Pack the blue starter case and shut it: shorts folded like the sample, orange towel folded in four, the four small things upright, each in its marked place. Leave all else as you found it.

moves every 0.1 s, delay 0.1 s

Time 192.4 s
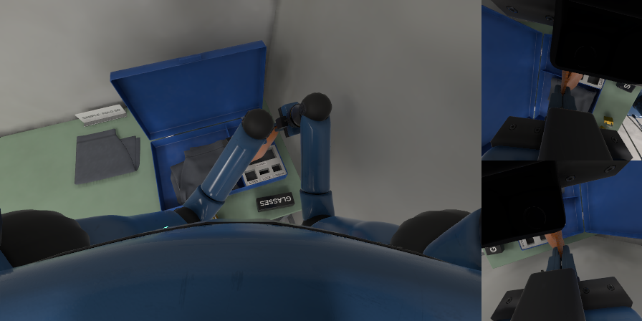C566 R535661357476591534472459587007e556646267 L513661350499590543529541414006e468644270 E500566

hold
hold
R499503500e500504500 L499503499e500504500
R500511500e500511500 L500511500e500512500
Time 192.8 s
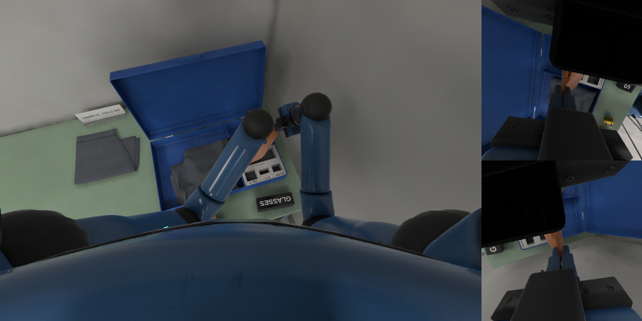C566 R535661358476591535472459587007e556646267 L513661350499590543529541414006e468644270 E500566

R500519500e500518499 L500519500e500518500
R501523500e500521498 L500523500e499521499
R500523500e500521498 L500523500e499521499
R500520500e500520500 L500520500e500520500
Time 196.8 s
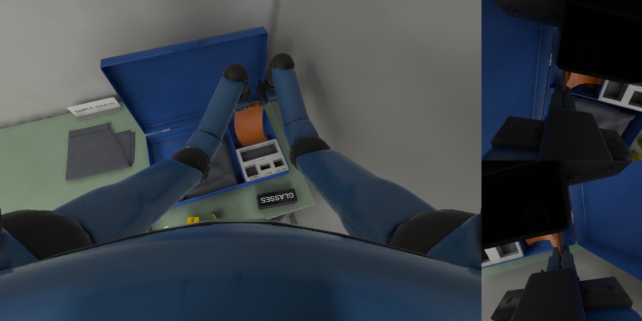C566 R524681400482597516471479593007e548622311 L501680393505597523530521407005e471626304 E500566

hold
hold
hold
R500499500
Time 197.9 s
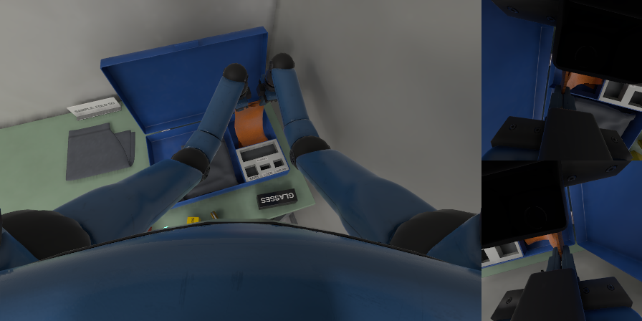C566 R524680400482597517471478593007e548622312 L501680393505597524530521407005e471626304 E500566

R496502513505500501500 L496501514506500502500
R496502513506500502500 L496502514505500502500
R496502513506500502500 L496502513506500502500
R497502513506500502500 L496502512506500502500
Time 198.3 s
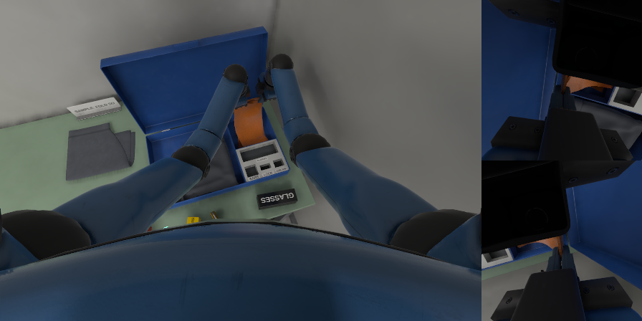C566 R523682406479595524471470591007e547621313 L500681399502595532529530409005e471625305 E500566

R497506509506500502500 L497507509506500501500
R498512506505500501500 L498512507506500501500
R498515505505500501500 L498514505505500502500
R498514506506500502500 L498514505505500502500
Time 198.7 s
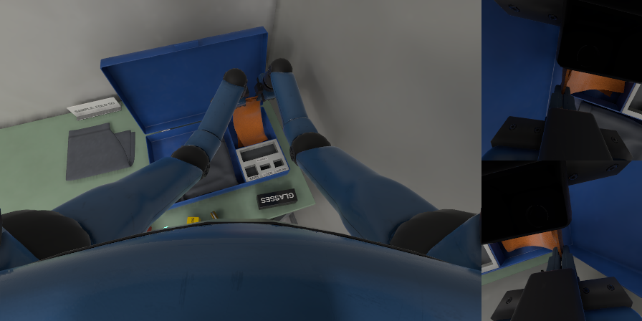C566 R521685410477592532472463588007e547621313 L498685403500592540528538412005e471625305 E500566

R499514505506500502500 L499515505505501502500
R499513505505500501500 L499514505505501502500
R499508503503500501500 L499507503504500501500
hold
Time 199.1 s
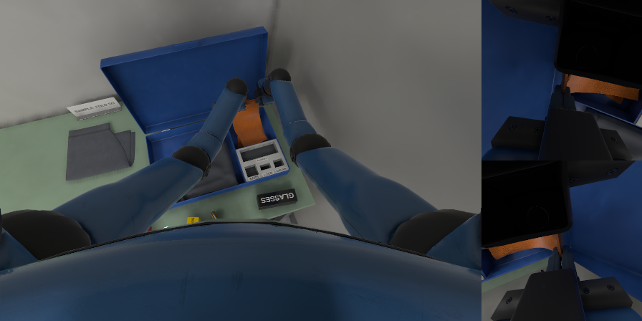C566 R521691413475589539473455585007e547621313 L498692405498589546527545415005e471625305 E500566

L500500499
hold
hold
hold
R502504494 L502503494
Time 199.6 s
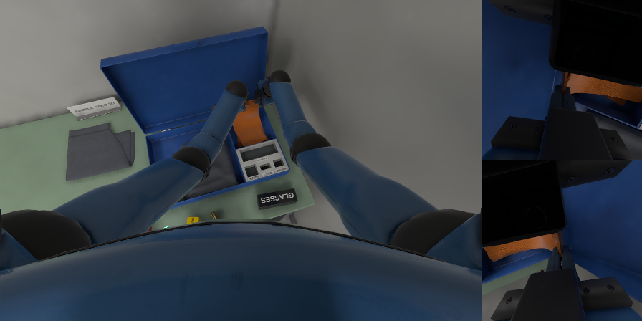C566 R521692413475589539473455585007e548621313 L498692405498589546527545415005e471625304 E500566

R504507488 L504507488
R505508485 L504508485500500500500
R505508485499500500500 L504507485499500499500
R504508485 L504508485
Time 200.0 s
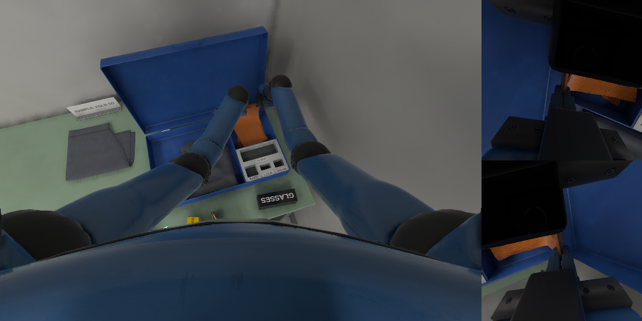C566 R522695408475589539473455585007e549627307 L499695400498589546527545415005e471629300 E500566

R504509486 L504510485
R505512485 L505512485
R505514485 L505514485
R505515484 L505515485
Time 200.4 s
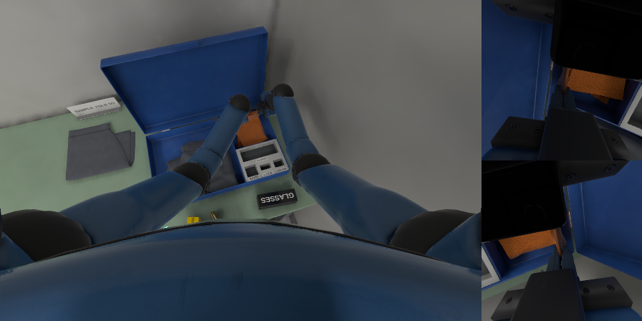C566 R524699401475589538473456586007e550632301 L502700394499589545527544414005e471632294 E500566

R505515484 L505515484
R504515485 L504515484
R504515485 L504515485
R504513488 L504513488
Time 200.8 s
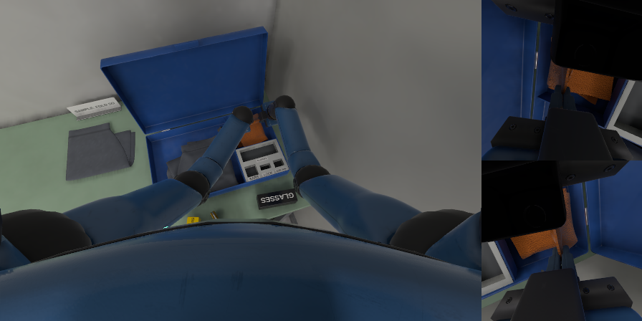C566 R526706395475589538473456586007e552636294 L503707387499589545527544414005e470635290 E500566

R503512490 L503511490
R503510491 L502510491
R503510490 L502510491
R503510491 L503510491
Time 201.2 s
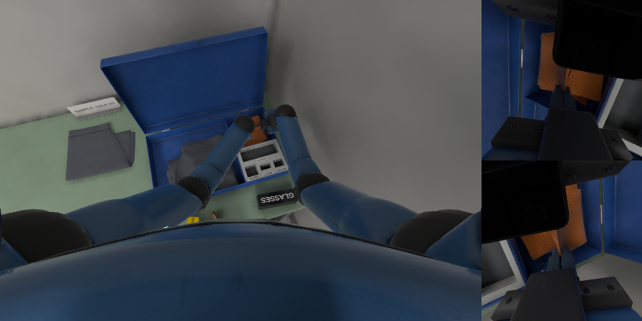C566 R528712390475589538473456586007e552638291 L505712382499589545527544414005e470636287 E500566

R503510491 L503510491
R502509492 L502509492
R501507494 L502507494
R502507495 L502506495
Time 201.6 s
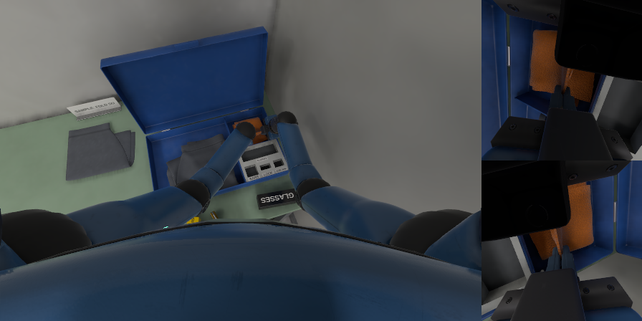C566 R529716386475589538473456585007e553639288 L506716379499589545527544414005e471637286 E500566

R502507495 L501506495
L501504497
R500500499
hold
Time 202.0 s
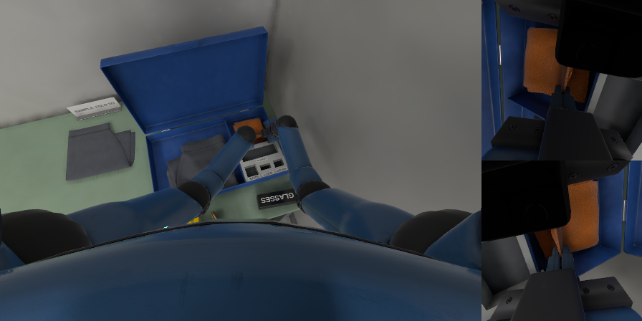C566 R529718385475589538473456586007e553639287 L507718377499589545527544414005e471637286 E500566

hold
R500499501497500499510 L499499501497500499512
R499498502494500498521 L499498502494500498523
R499496503492500497500 L499496503492500498500
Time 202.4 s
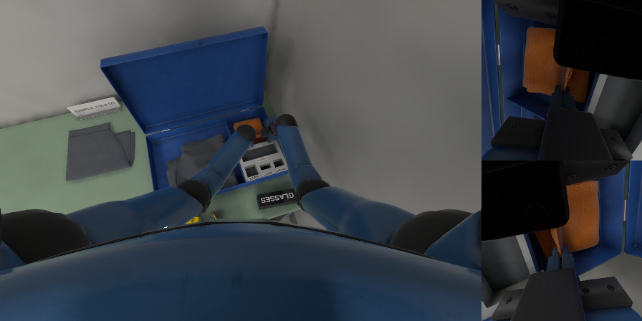C566 R529718385476591534472460587007e552638291 L506718378500591542528540413005e471636288 E500566

R500494502492500497522 L499494501492500498524
R500492499493500498500 L500491499493500498500
R501489497495500498500 L501490497495500498510
R501487496496500499500 L502488496496500499500
